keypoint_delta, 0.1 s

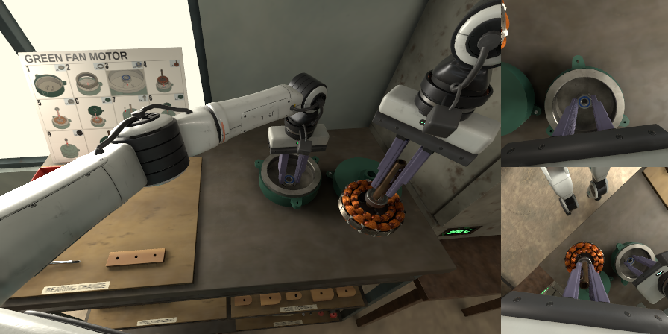R 247 347 261, 0 100 0, -70 0 72, 17. L 107 509 407, 0 100 -1, -100 0 -9, 33. Base. Head 12 49. Camera 533, 0 75 66, 100 0 0

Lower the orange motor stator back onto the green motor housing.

R500496500487499512511499487 L500501500489500499511500501 B500500500
